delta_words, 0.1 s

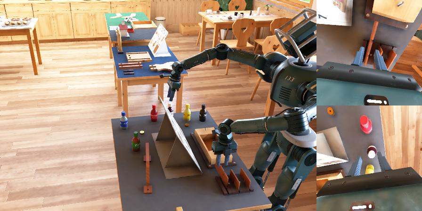R 86 889 1764, -20 98 -5, -21 1 98, 46. L 324 955 1187, 0 100 0, 98 0 19, 30. Base. Camera 1904, 1 47 88, 100 -1 0

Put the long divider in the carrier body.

R right 0 L down 8 cw 1
